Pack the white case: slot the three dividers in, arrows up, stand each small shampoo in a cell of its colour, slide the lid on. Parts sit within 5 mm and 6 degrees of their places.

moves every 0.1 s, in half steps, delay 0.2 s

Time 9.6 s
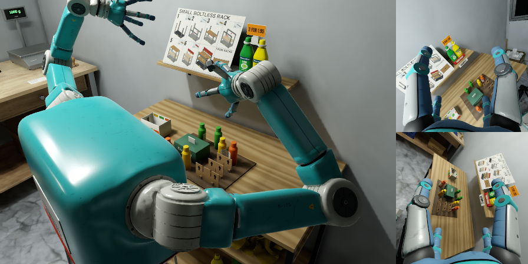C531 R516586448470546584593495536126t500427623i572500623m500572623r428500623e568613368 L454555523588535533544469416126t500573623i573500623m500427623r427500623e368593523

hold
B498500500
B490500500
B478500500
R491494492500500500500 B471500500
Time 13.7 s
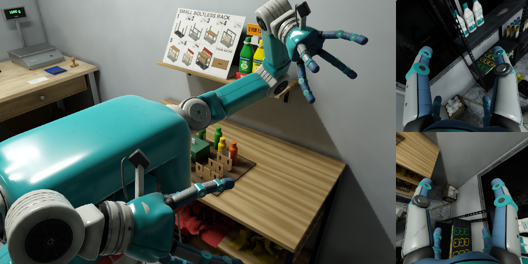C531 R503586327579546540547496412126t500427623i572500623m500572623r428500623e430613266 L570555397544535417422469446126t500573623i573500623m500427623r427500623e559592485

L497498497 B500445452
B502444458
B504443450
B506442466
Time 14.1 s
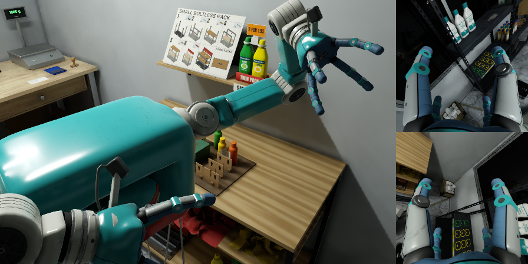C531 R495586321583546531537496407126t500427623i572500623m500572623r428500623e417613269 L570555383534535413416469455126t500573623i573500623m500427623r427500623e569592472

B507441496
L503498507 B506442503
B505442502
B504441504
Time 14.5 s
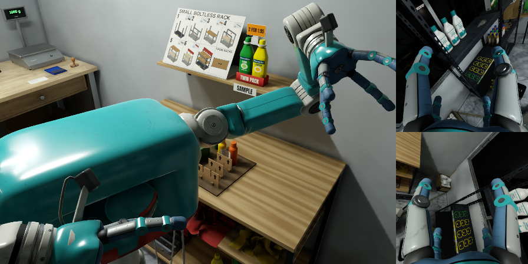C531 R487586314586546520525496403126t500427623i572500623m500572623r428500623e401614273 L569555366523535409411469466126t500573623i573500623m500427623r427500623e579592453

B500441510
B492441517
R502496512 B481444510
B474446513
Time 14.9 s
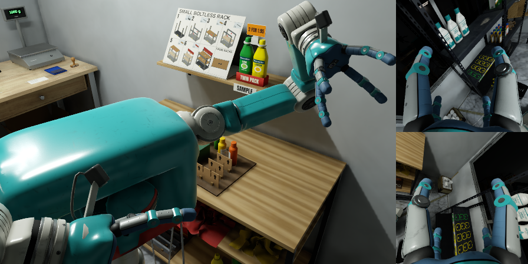C531 R491587318584546527532496405126t500427623i572500623m500572623r428500623e408614271 L569555377530536411414469459126t500573623i573500623m500427623r427500623e572593465

B468447526
B462448536
L503500503 B457450545
R497496505 B453452550
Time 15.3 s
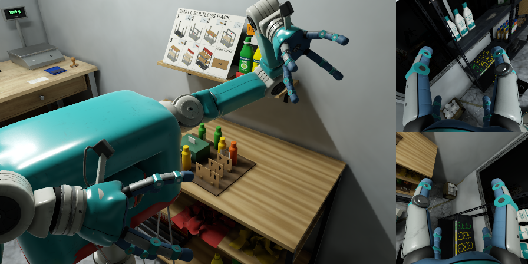C531 R489586338580546538545496411126t500427623i572500623m500572623r428500623e414613279 L558555406541535416420469448126t500573623i573500623m500427623r427500623e550593493

R494496502 L494496502 B451456551
B450459554
L503498500 B451460556
B452462556
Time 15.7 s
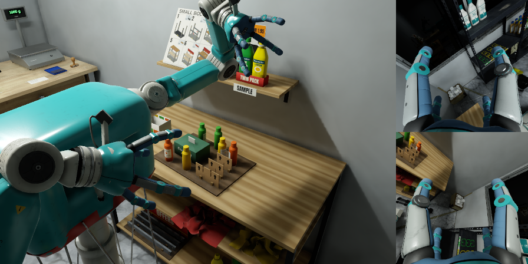C531 R482586366571546554563495422126t500427623i572500623m500572623r428500623e421613293 L535555448558535427433469432126t500573623i573500623m500427623r427500623e509593530

B455465550
B458468543
L506500498 B462470536
B467471528
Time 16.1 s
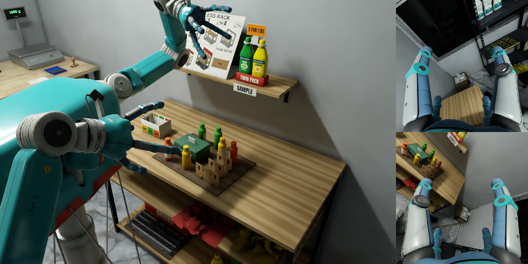C531 R472586391558546567577495437126t500427623i572500623m500572623r428500623e428613306 L507555482572535440448469420126t500573623i573500623m500427623r427500623e466593557

B473472516
B480474504
B488474492
L506500498
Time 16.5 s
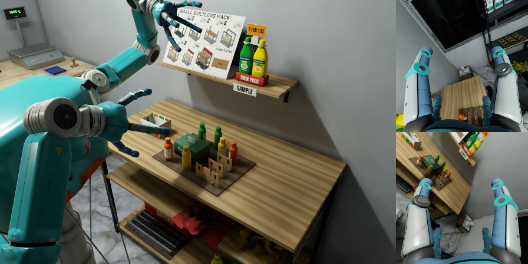C531 R465586403550546573584495445126t500427623i572500623m500572623r428500623e431613314 L490555497578535448457469415126t500573623i573500623m500427623r427500623e441593567

hold
hold
hold
hold
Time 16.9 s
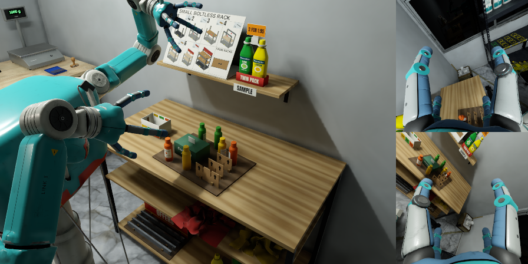C531 R466586400552546572582496443126t500427623i572500623m500572623r428500623e428613313 L493555493576535446455469416126t500573623i573500623m500427623r427500623e444593566

hold
hold
hold
hold
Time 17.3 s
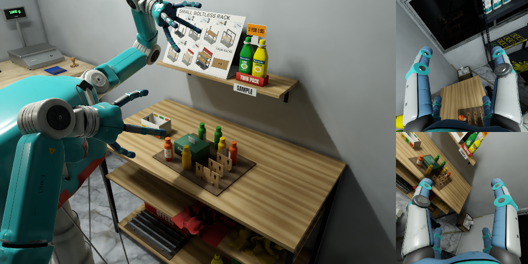C531 R465586401552546572582495443126t500427623i572500623m500572623r428500623e427613313 L493555494576535446455469416126t500573623i573500623m500427623r427500623e444593566

B500500500
L499498498
L502502493497504503500
L496502483489508506500
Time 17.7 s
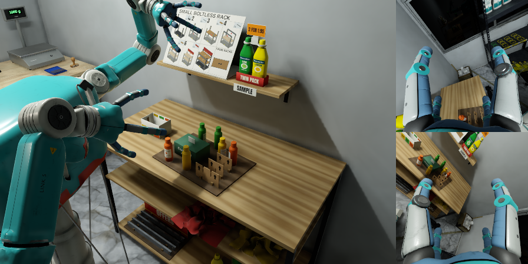C531 R466586401552546572582495443126t500427623i572500623m500572623r428500623e428613313 L493555494577535446455469416126t500573623i573500623m500427623r427500623e445593566

L487502474485512510500e503508500
L489506465480516514500e498506501
L493508459474518519500e503514500
L491508454468522524500e509522498
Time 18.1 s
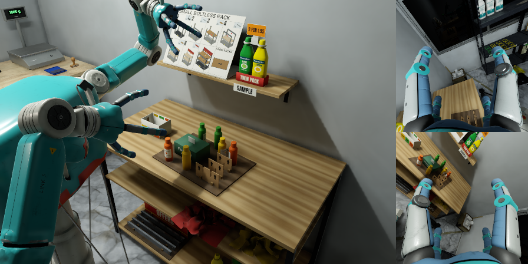C531 R465586401552546572582495443126t500427623i572500623m500572623r428500623e428613313 L491556489571534438451460422126t500573623i573500623m500427623r427500623e445594566

L484506449461524529500e510524497
L481500448454526535500e506522498
L480494450449528542500e504524499
L481490454445528550500e507528497
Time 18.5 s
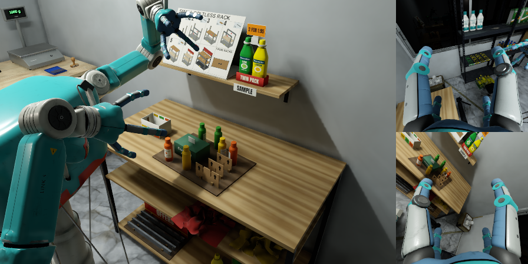C531 R465586401552546572582495443126t500427623i572500623m500572623r428500623e427613313 L488558477550525417452428449126t500573623i573500623m500427623r427500623e447598565

L484482461440528556500e511532494
L492474471437528562500e509536495
L502468483432526568500e506536495
L519468498428522576500e505538493
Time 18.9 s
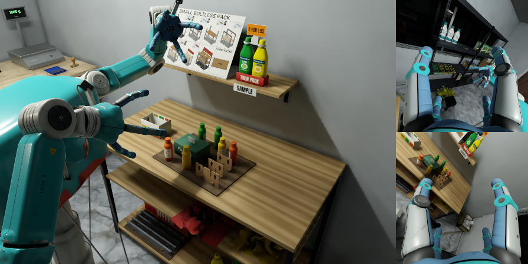C531 R465586401552546572582495443126t500427623i572500623m500572623r428500623e427613313 L485554468525500403483402496126t500573623i573500623m500427623r427500623e448605565

L537470511426520580500e502542496
L557478526426518586500e502544493
L577492538424514590500e501542492
L595512547422510594500
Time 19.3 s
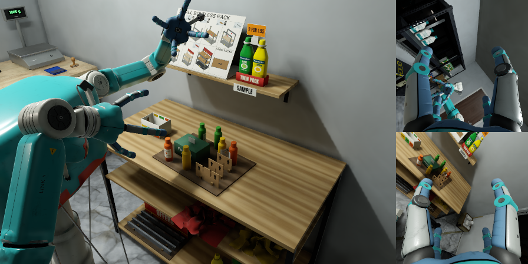C531 R465586401552546572582495443126t500427623i572500623m500572623r428500623e427613313 L493548470523460411544423546126t500573623i573500623m500427623r427500623e449613564

L609540555423506599500
L616570560424502597500
L616602560427498598500
L606630558430492598500
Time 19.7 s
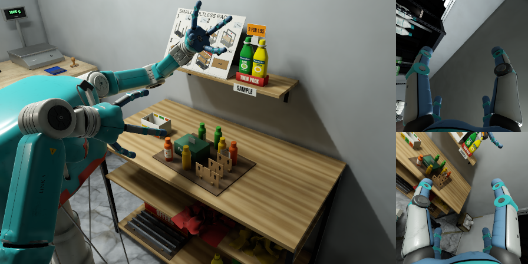C531 R465586401552546572582495443126t500427623i572500623m500572623r428500623e427613313 L513554480552444435575493566126t500573623i573500623m500427623r427500623e448620563

L590654553436486596500
L569674547440482595500
L548686541445480591500e487536493
L522690534453476587500e487534493
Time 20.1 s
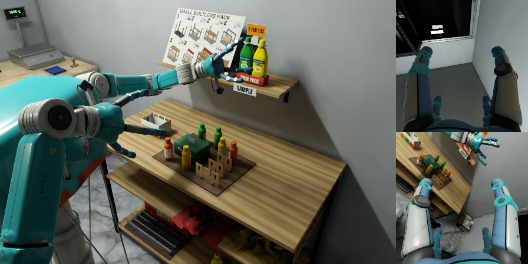C531 R465586401552546572582495443126t500427623i572500623m500572623r428500623e427613313 L538591494592476468537579549126t500573623i573500623m500427623r427500623e445632561

L498686530460474581500e485530494
L478674523467474576500e486526496
L462656523476472569500e486522496
L455634524484474562500e487518497
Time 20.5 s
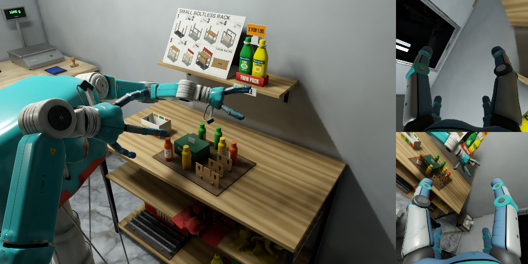C531 R465586401552546572582495443126t500427623i572500623m500572623r428500623e427613313 L538633501595529486475595520126t500573623i573500623m500427623r427500623e442639560

L451612525490476552500e489514499
L452590526495478545500e490514498
L455570524499482537500e492510499
L462554520500486528500
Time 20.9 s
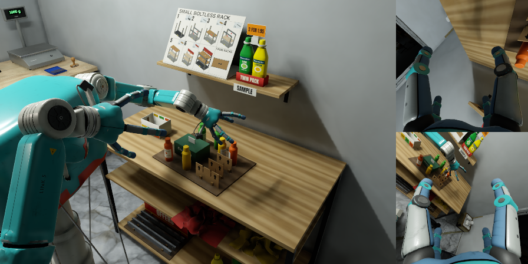C531 R465586401552546572582495443126t500427623i572500623m500572623r428500623e427613313 L527660507577563498437577504126t500573623i573500623m500427623r427500623e439643559

L470538517502488522500
L479524512501492514500
L488512507501496507500
L494504502501498504500
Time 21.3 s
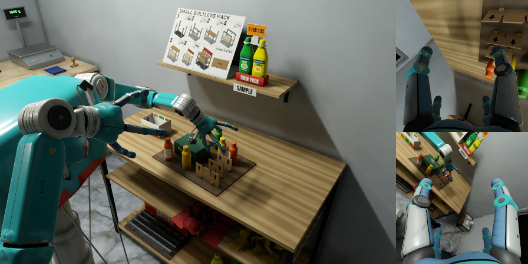C531 R465586401552546572582495443126t500427623i572500623m500572623r428500623e427613313 L521670510565575505425566498126t500573623i573500623m500427623r427500623e437644559

hold
hold
hold
hold
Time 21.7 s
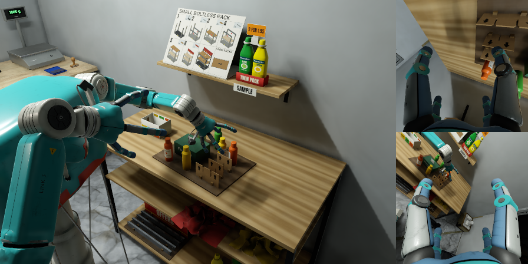C531 R465586401552546572582495443126t500427623i572500623m500572623r428500623e427613313 L520671511564577506423564498126t500573623i573500623m500427623r427500623e438644559

hold
L498494501
hold
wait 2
L487502500498500507500t500492500i491500500m500509500r509500500
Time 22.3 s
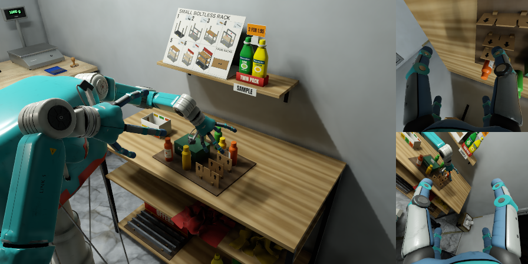C531 R465586401552546572582495443126t500427623i572500623m500572623r428500623e427613313 L520670511564577506423564498126t500573623i573500623m500427623r427500623e438643559

L479506499498500517500t500488500i488500500m500512500r512500500
L476508499497500525500t500489500i489500500m500511500r511500500
L477510498498500532500t500491499i490500499m500510499r510500499
L480510498496500537500t500493500i489500500m500511500r511500500
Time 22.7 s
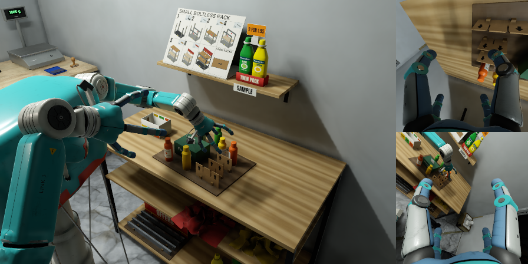C531 R465586401552546572582495443126t500427623i572500623m500572623r428500623e427613313 L516672510555584505417555497111t500562623i562500624m500438624r438500624e439643559

L483510498497502538500i489500500m500511500r511500500
L484512500497502538500t500495500i488500500m500512500r512500500
L486512499496500537500t500494500i488500500m500512500r512500500
L486512499496500537500t500493500i488500500m500512500r512500500
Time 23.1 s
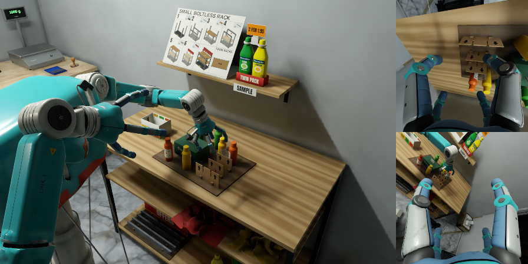C531 R465586401552546572582495443126t500427623i572500623m500572623r428500623e427613313 L512675510529596503405530496092t500555623i550500623m500450623r450500623e445641556

L486512499498500535500t500492500i488500500m500512500r512500500e527488486
L486514499497500528500t500491500i488500500m500512500r512500500e521484494
L486514499498500520500t500491500i488500500m500512500r512500500e510488500
L489508499t500489500i488500500m500512500r512500500
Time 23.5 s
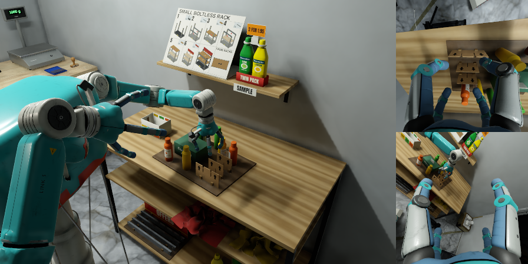C531 R465586401552546572582495443126t500427623i572500623m500572623r428500623e427613313 L508679510505600500400505496069t500546623i537500623m500463623r463500623e450638553

Lt500488500i488500500m500513500r513500500
L498498501500500500500t500488500i492500500m500508500r508500500
Lt500488500i494500500m500506500r506500500
L498496501t500487500i496500500m500504500r504500500
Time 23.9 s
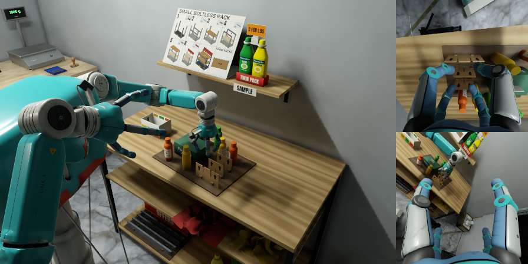C531 R465586401552546572582495443126t500427623i572500623m500572623r428500623e427613313 L507680509500600500400500496046t500535623i525500624m500475624r475500624e451638553

Lt500495498i491500497m500510497r510500497
Lt500485493i474500487m500525487r525500487
L498502501t500496499i494500498m500505498r505500498
L497520503t500487496i486500493m500513493r513500493
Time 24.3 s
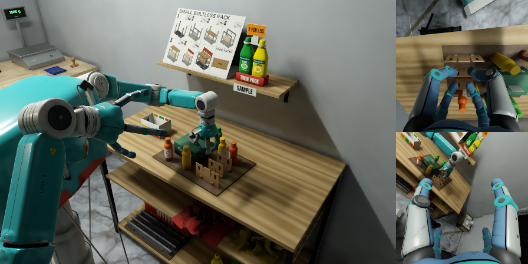C531 R465586401552546572582495443126t500427623i572500623m500572623r428500623e427613313 L507680509500600500400500496021t500521621i514500621m500486621r486500621e451638553

L498542504t500505504i513500506m500488506r487500506
L498566507t500504503
L496582508500498500500i512500505m500489505r488500505
L497580505
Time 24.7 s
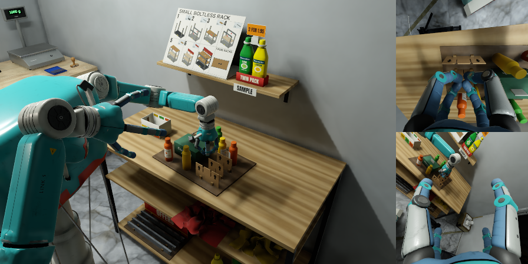C531 R465586401552546572582495443126t500427623i572500623m500572623r428500623e427613313 L507687510500600500400500496012t500515621i510500620m500489620r489500620e450640553

L498568504
L498552501
L498536501m500499500
L498516501
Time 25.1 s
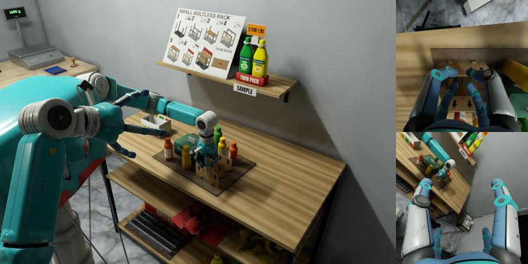C531 R465586401552546572582495443126t500427623i572500623m500572623r428500623e427613313 L506705511500600500400500495025t500520623i519500623m500481623r480500623e446647551

hold
hold
Lt500495500i496500500m500505500r504500500
Li495500500r505500500
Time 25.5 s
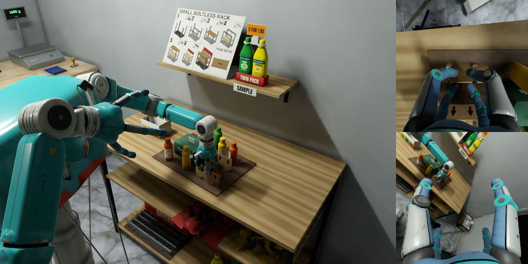C531 R465586401552546572582495443126t500427623i572500623m500572623r428500623e427613313 L506707511500600500400500495026t500520623i519500623m500480623r480500623e446648550

Lt500494500i495500500m500506500r505500500
Lt500494500i495500500m500506500r505500500
Lt500494500i495500500m500506500r505500500
Lt500495500i495500500m500506500r505500500
